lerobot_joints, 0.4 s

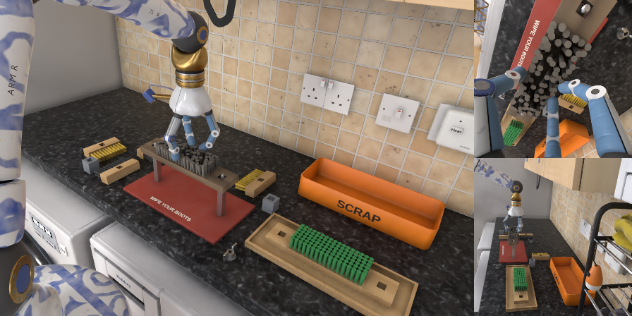R joints -41 29 -36 94 18 63 0, 525 121 146, 2 0 -100, 100 0 2, 44, tips 0 -51 146, 10 12 144, -21 12 144. Torso joints 572. Base. Camera 25 -342 526, 71 48 -51, 59 -81 6
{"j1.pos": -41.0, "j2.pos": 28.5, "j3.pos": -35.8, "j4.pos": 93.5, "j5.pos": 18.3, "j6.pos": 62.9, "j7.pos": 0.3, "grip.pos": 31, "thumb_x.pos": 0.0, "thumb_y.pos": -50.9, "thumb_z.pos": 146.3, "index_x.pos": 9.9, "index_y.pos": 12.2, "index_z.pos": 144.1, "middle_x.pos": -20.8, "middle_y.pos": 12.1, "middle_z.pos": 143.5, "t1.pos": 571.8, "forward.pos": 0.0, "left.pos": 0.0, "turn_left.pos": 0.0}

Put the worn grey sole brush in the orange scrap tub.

{"j1.pos": -39.8, "j2.pos": 27.2, "j3.pos": -36.4, "j4.pos": 90.4, "j5.pos": 17.0, "j6.pos": 66.1, "j7.pos": -0.2, "grip.pos": 21, "thumb_x.pos": 0.0, "thumb_y.pos": -28.8, "thumb_z.pos": 142.6, "index_x.pos": 8.9, "index_y.pos": -6.0, "index_z.pos": 139.2, "middle_x.pos": -22.4, "middle_y.pos": 2.2, "middle_z.pos": 141.8, "t1.pos": 571.9, "forward.pos": 0.0, "left.pos": 0.0, "turn_left.pos": 0.0}
